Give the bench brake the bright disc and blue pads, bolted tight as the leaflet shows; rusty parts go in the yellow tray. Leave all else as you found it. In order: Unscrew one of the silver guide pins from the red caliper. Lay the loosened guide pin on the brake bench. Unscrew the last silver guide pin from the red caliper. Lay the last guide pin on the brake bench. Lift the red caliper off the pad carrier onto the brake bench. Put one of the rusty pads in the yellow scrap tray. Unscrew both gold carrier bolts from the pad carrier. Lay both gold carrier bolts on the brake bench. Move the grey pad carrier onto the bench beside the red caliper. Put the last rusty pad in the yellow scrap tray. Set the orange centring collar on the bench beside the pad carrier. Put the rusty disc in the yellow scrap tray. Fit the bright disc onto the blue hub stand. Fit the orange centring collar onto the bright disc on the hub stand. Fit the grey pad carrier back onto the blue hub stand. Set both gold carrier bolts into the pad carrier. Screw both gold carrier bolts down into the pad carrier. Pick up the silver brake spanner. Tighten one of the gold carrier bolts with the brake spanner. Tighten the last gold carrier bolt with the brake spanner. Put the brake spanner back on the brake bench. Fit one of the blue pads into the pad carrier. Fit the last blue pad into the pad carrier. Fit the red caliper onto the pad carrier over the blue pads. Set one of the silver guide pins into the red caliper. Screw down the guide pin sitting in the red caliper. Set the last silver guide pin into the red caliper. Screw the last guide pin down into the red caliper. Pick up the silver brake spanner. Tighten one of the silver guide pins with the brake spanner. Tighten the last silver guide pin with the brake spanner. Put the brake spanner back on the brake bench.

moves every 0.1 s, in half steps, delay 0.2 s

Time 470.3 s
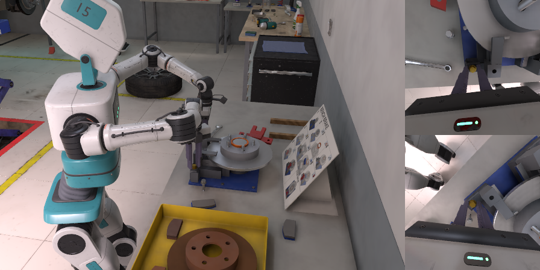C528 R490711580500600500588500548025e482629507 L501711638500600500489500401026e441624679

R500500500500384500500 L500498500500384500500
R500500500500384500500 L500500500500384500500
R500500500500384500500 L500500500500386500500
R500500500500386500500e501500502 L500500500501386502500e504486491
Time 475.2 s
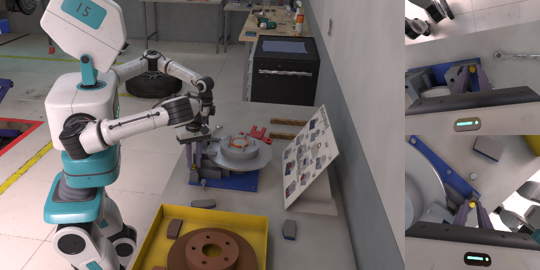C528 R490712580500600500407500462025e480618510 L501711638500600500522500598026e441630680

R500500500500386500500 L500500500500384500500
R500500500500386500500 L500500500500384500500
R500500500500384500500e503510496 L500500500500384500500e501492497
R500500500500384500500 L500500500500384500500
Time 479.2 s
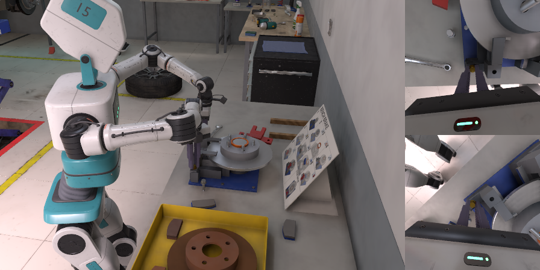C528 R490712580500600500586500551015e482629507 L501712638500600500492500400016e441625679

R501500497500618500500 L500500500500616500500e502502499
R499500498500616500500 L500500500500616500500
R499500498500616500500e497486504 L500500500500616500500
R499500498500616500500 L500500500500616500500
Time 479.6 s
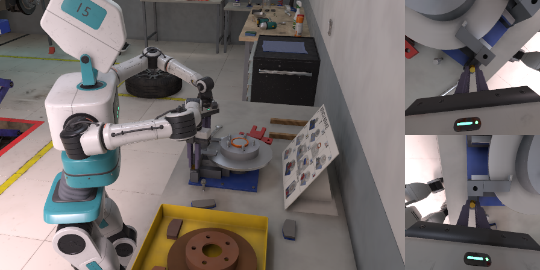C528 R490712580500600500594500467015e482627508 L501712638500600500419500441016e441627679

R499500498500616500500 L500500500500616500500
R499500498500616500500 L500500500500616500500
R499500498500616500500e496480505 L500500500500616500500e500502500
R499500498500614500500 L500500500500616500500
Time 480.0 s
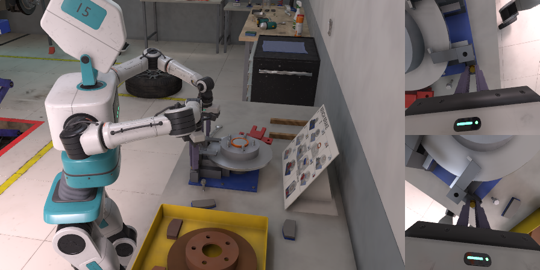C528 R490712580500600500535500406015e481624508 L501712638500600500403500525016e441628679

R499500498500614500500 L500500500500616500500
R500500500500616500500 L500500500500616500500
R500500500500614500500 L500500500500612500500e500500500
R500500500500578500500 L500500500500576500500
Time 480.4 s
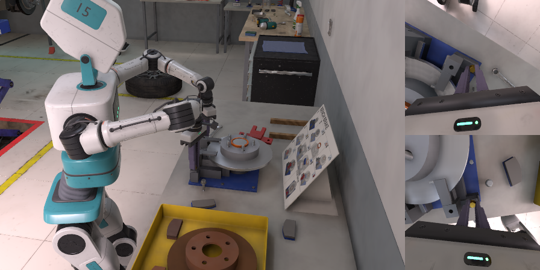C528 R490712580500600500451500413015e480621509 L501712638500600500457500590016e441630680

R500500500500530500500 L500500500500532500500
hold
hold
R500500500500500500510 L500500500500498500510
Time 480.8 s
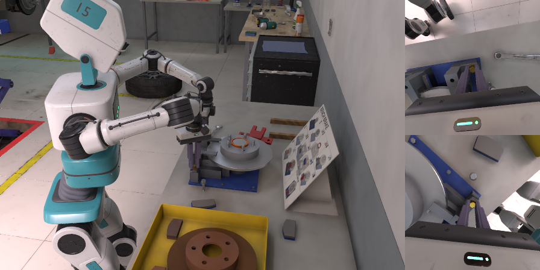C528 R490712580500600500407500462015e480618510 L501712638500600500522500598016e441630680

hold
L500500500500500500500
hold
hold
hold
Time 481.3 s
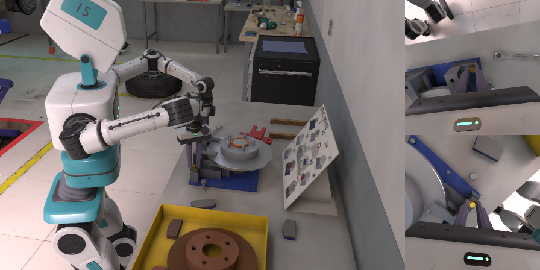C528 R490712580500600500407500463023e480618510 L501712638500600500522500598016e441630680

R500500500500496500500 L500500500500498500500
R500500500500460500500 L500500500500468500500
R500500500500416500500 L500500500500432500500
R500500500500392500500 L500500500500412500500
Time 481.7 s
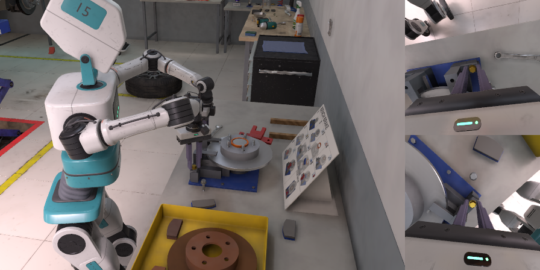C528 R490712580500600500407500462025e480618510 L501712638500600500522500598026e441630680

R500500500500384500500 L500500500500408500500
R500500500500384500500 L500500500500408500500e501490497
R500500500500384500500 L500500500500408500500
R500500500500384500500 L502498499500408500500
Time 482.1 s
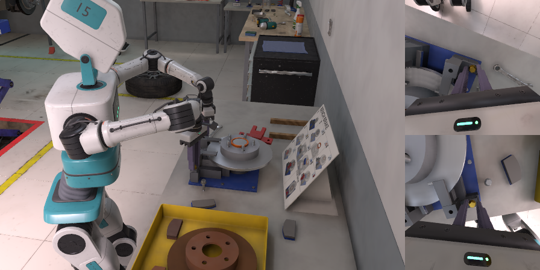C528 R490712580500600500448500415025e481622509 L501712638500600500472500596026e441630680

R500500500500384500500e502508495 L500500500500408500500
R500500500501384502500 L500500500500408500500
R500500500500384500500 L500500500499408498500
R500500500500386500500 L500500500499408498500e496492502
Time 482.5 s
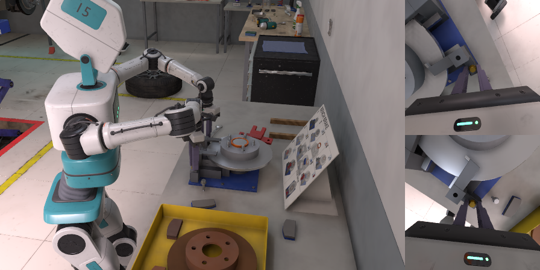C528 R490712580500600500542500409025e481625508 L501712638499600500412499548026e441628679

R500500500500386500500 L500500500500408500500
R500500500500384500500 L500500500500408500500
R500502500500384500500 L500500500500406500500
R500500500500384500500 L500500500500406500500e501492497
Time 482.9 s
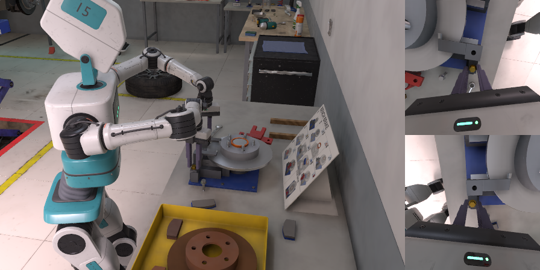C528 R490712580500600500596500473025e482628507 L501712638500600500402500481026e441627679

R500500500500384500500 L499500498500408500500
R500500500500384500500 L500500500500408500500
R500500500500384500500e500500500 L500500500500408500500
R500500500498384501500 L500500500500408500500
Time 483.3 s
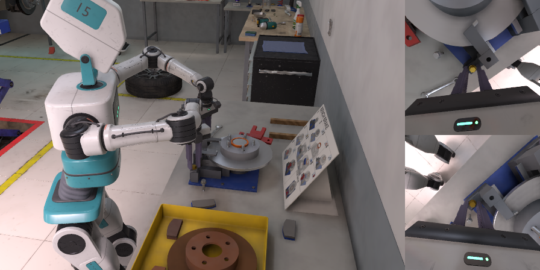C528 R490712580501600500588500548025e482630507 L501712638500600500431500427026e441626679

R500500500498384501500 L500500500500408500500e499490498
R500500500500384500500 L500500500500408500500
R500500500500384500500 L500500500500408500500
R500500500500384500500 L500500500500408500500
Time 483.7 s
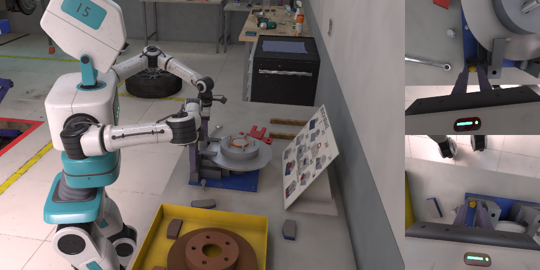C528 R490712580500600500509500600025e482631507 L501712638500600500503500400026e441625679

R501500502500388500474 L501500502500410500474e499490498
R500500500500424500500 L500500500500438500500
R500500500500470500500
L500500500500496500500
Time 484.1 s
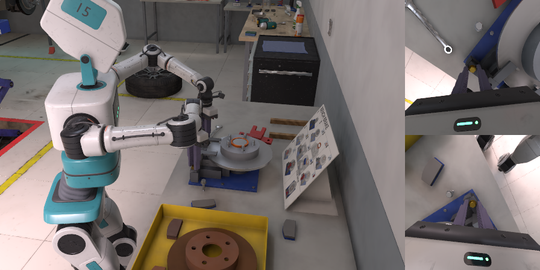C528 R490712580500600500430500571025e483633506 L501712638500600500566500425026e441623678

L500500500
hold
R500500500500504500500 L500500500500504500500
R500500500500538500500 L500500500500536500500
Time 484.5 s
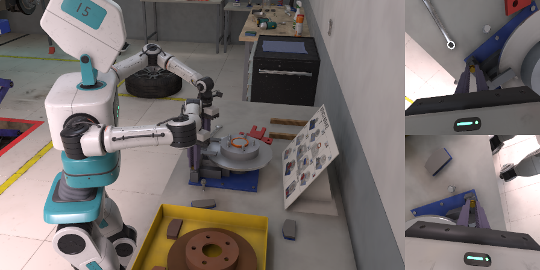C528 R490712580500600500421500561015e483633506 L501712638500600500574500432016e441623678

R502500499500584500500 L500500500500578500500
R502500499500608500500 L500500500500602500500
R502500499500612500500 L500500500500606500500e500502500
R502500499500614500500e499490507 L500500500500606500500
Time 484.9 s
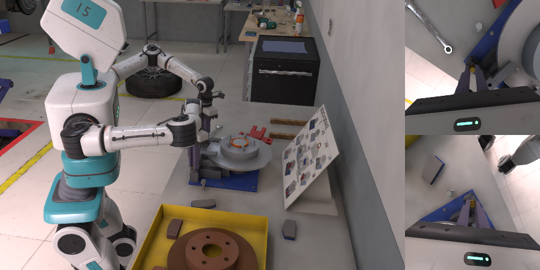C528 R490712580500600500444500583015e483633506 L501712638500600500551500414016e441624678

R502500499500614500500 L500500500500606500500
R502500499500614500500 L500500500500606500500
R502500499500614500500 L500500500500608500500
R501500497500614500500e498486505 L500500500500608500500
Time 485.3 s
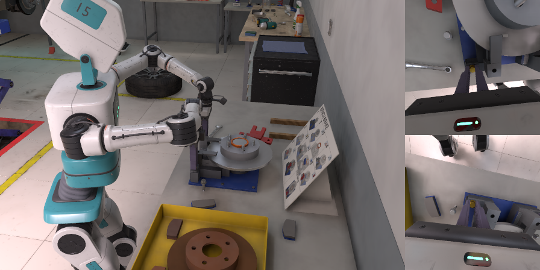C528 R490712580500600500525500597015e482631506 L501712638500600500474500404016e441625679

R501500497500614500500 L500500500500606500500
R501500497500614500500 L500500500500606500500
R501500497500614500500 L500500500500606500500e500500500
R501500497500614500500 L500500500500606500500
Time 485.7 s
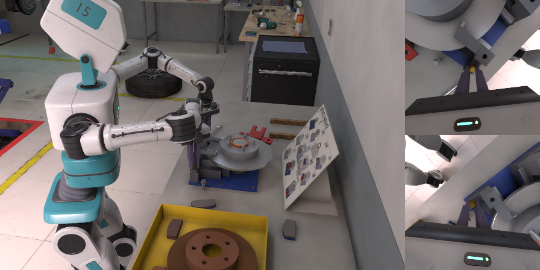C528 R490712580500600500584500554015e482629507 L501712638500600500417500444016e441627679

R499500498500614500500 L500500500500608500500
R499500498500614500500 L500500500500608500500
R499500498500614500500 L500500500500606500500
R499500498500614500500 L500500500500606500500e500502500
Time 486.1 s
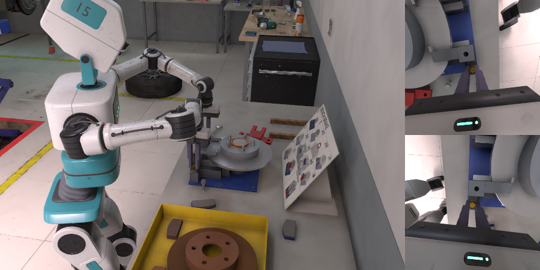C528 R490712580500600500592500461015e482627508 L501712638500600500405500530016e441628679

R499500498500614500500e496482502 L500500500500606500500
R499500498500614500500 L500500500500608500500
R499500498500610500500 L500500500500604500500
R499500498500576500500 L500500500500572500500
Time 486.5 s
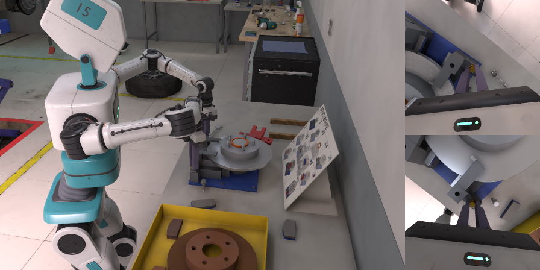C528 R490712580500600500531500405015e481625508 L501712638500600500455500589016e441629680

R502500499500534500500 L500500500500532500500
hold
hold
R500500500500502500511 L500500500500502500511
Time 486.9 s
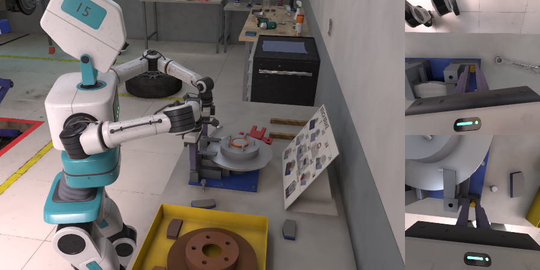C528 R490712580500600500478500402017e481623508 L501712638500600500504500600017e441630680

hold
hold
hold
R500500500
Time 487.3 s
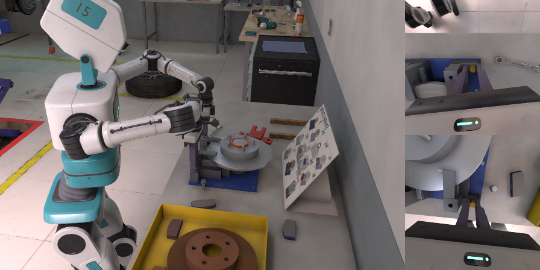C528 R490712580500600500478500403019e481623508 L501712638500600500505500600028e441630680

R500500500
R500492500 L500494500
R500470500 L500476500
R500460488 L500466504500486500500
R502474462 L503472514500458500500
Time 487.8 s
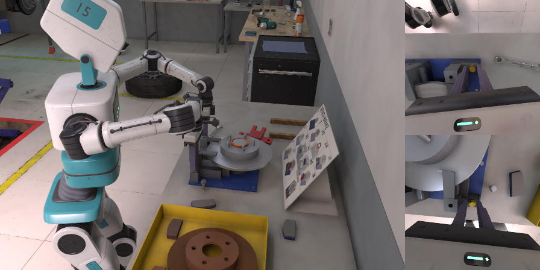C528 R490711580500600500477500403028e481623508 L501712638500600500506500600028e441630680

R505494451 L504486520500434500500e495488503
R506500469 L504496525501422502500e495492503
L505502527500418500503e496494502
L504506528500418500500
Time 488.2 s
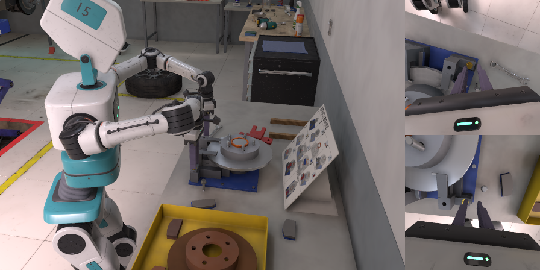C528 R491706573500600501477501403028e480619501 L502706641500600500470500595028e439628681

L504504525500418500500
L506506524500418500500
L506510524500418500500
L504512525500418500500
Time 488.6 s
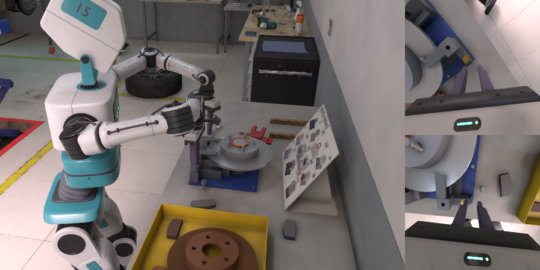C528 R491706573500600500477500403028e480619500 L503707646500600500425500566031e438627682

L504512523500418500500
L504512523500418500500e495496503
L504512525500418500503
L506510524500418500500
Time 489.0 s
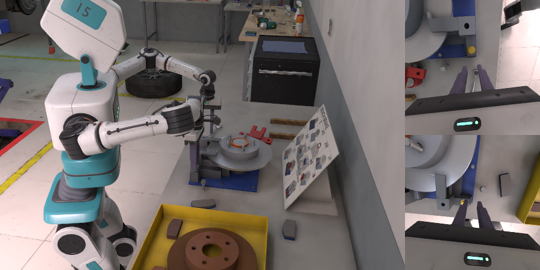C528 R491706573500600500477500403028e480619500 L504709652499600499400499502031e437628683

R500500500 L504510523500418500500
L504512523502418499500
L504512525502418499500
L506512524500418500500
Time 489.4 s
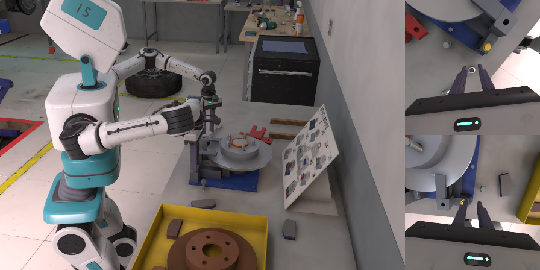C528 R491706573500600500477500403028e480620500 L505712657500600499418499443034e436628683

L505512522500418500500e498500501
L504510523500418500500e500496500
L504510525500418500503e500498500
L504512525502418499500
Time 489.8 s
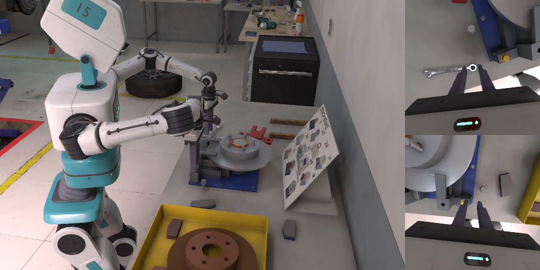C528 R491706573500600500477500403028e480619500 L506714662500600500459500409034e436629684

L504512523502418499504
L505510522500416500500
L506510524500416500505
L504512525500418500500
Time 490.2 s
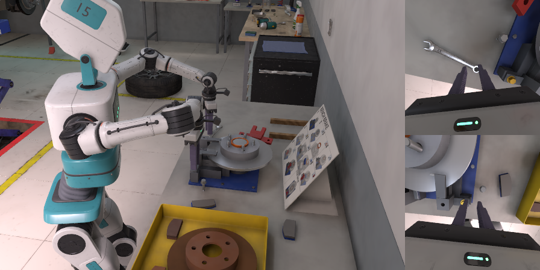C528 R491706573500600500477500403028e480619500 L507717668500600500528500404038e436629684

L504512523500420500500
L504512523500418500500e505500497
L504510520502430499500e503494496
L503504510502462499500
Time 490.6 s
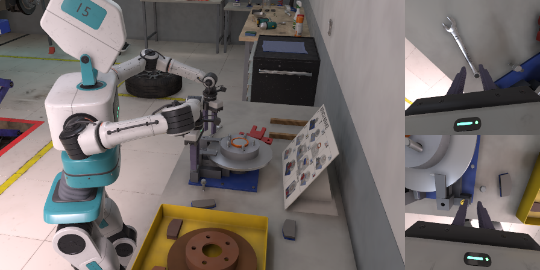C528 R491706573500600500477500403028e480619500 L508719673500600500579500438039e436631684

hold
L500498500
hold
L501504502
L501516502500502500500
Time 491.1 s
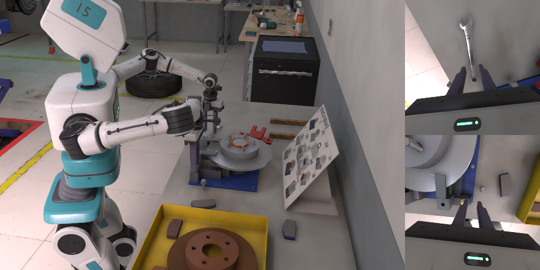C528 R491706573500600500477500403028e480619500 L508720675500600500592500460039e437630683

L500530500498504501500
L498540501
L500538500
L500522500
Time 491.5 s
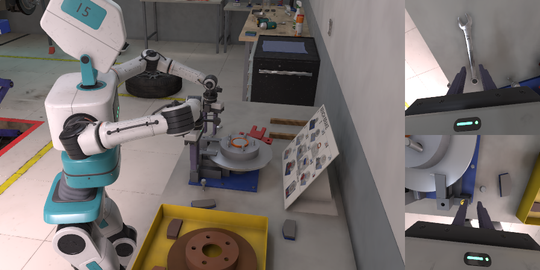C528 R491706573500600500477500403028e480619500 L508723675500600500591500459039e438632683

hold
hold
L500500500500500500461
hold
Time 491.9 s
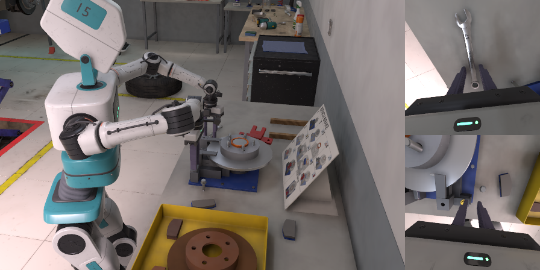C528 R491706573500600500477500403028e480619500 L508729675500600500591500458039e438634682

hold
hold
hold
hold
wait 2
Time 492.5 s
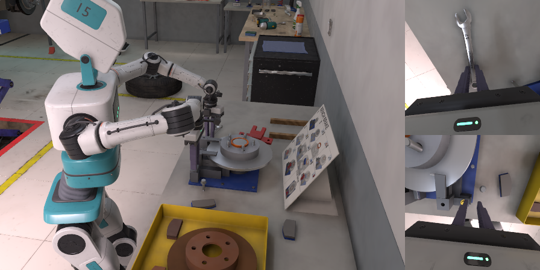C528 R491706573500600500477500403028e480619500 L508729675500600500591500458016e438634682

R503496476 L500480500
R507490446 L494458494
R510482415 L473446455500502500500
R513478390e475482400 L449446414500506500500
R515476380 L434448395500508500500
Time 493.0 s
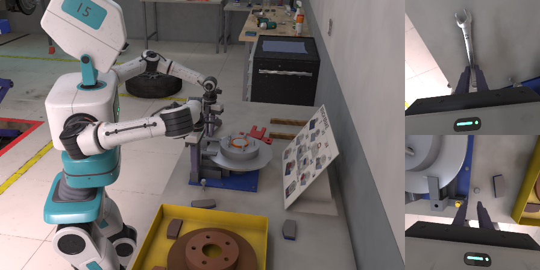C528 R492705565500600500477500403028e480619495 L507723674500600499591500458016e437632683

R514474379 L432448391500508500500
R515476378 L433450393499508503500e487464500
R516476379 L433452393499508503500e496462493
R515478385 L433454391499508503500
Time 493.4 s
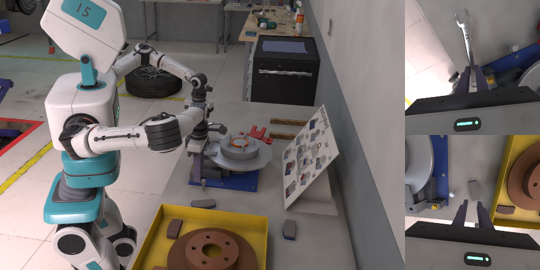C528 R495699539500600501477501403028e473616472 L493712651501600500588499453016e430624687

R513480395 L435458390498508501500
R510484422 L440464387498508501500
R507490451 L443472383499508503500
R504496477 L447482378499508503500e555464438
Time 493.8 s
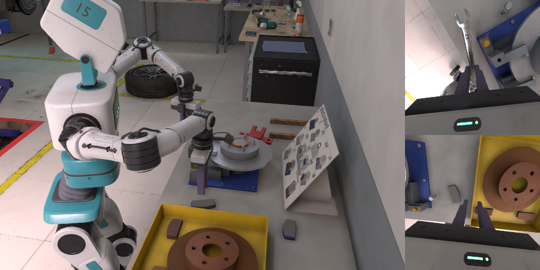C528 R498694515500600501477501403028e461618452 L479702628501600500585499448016e431617684

L451490376498508501500
L452494374498508501500
L454498370498508501500
L454500370498508501500
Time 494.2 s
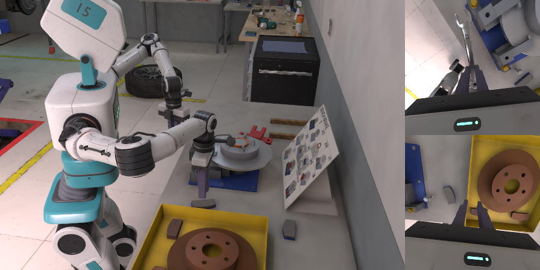C528 R499694511500600501477500403028e457619448 L468699602500600500582500443016e442610672

L455500372498508501500
L455500372497508499500
L457500371497508499500e528490371
L466504379500508500500
